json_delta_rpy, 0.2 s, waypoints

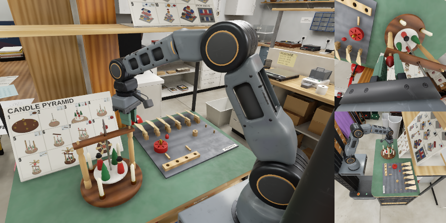R 493 225 266, 0 0 -100, -58 82 0, 20. Base. Camera -103 389 622, 78 -42 -47, -47 -88 2

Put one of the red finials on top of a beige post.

{"arm": {"position": {"x": -0.1, "y": 0.3, "z": -1.3}, "grip": 0.10}}
